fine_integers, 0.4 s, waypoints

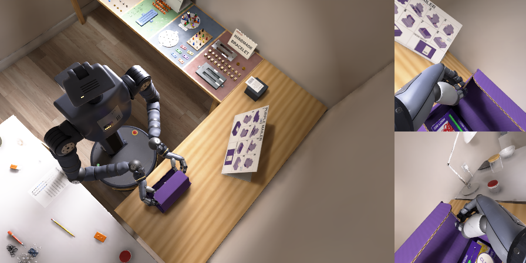R 521 -93 160, 89 31 -34, 34 -94 1, 3, tips 15 43 122, 18 61 126, 4 60 125, -12 59 120, -28 54 110. L 508 94 163, 79 -51 -34, -54 -84 -2, 5, tips 21 -43 123, 21 -64 127, 4 -60 126, -12 -63 120, -27 -55 109. Base. Camera 677 -174 1683, -17 32 -93, 73 68 10
52126,-9279,15953,-23892,-4219,-16815,327,1532,4255,12185,1788,6142,12625,364,6021,12537,-1239,5889,12001,-2763,5363,10953,50813,9361,16301,22426,-6762,15831,452,2094,-4265,12269,2126,-6390,12693,358,-6044,12551,-1236,-6336,12035,-2723,-5480,10942,0,0,0

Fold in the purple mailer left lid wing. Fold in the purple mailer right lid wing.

50126,-8535,13740,-23485,-4246,-16977,4,1510,5880,11475,2008,3865,11787,393,5071,12173,-1270,5893,12017,-2749,5407,10955,48798,8569,13674,22391,-6119,16226,0,1926,-6474,11106,2064,-4787,12213,433,-4842,12006,-1237,-6284,12036,-2724,-5474,10943,2,0,-4
